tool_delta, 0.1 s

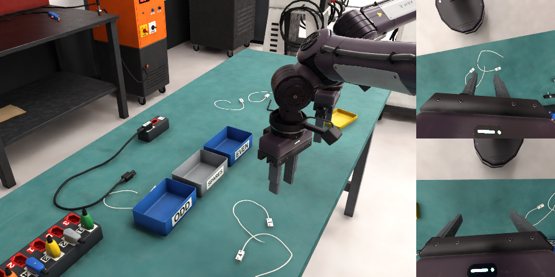R 305 517 908, 0 100 0, -45 0 -89, 110. L 144 482 623, 0 100 0, -72 0 -69, 37. Base. Camera 685, -1 52 86, 100 1 0

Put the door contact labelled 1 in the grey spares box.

R501500500500500500500 L481482522501499518495
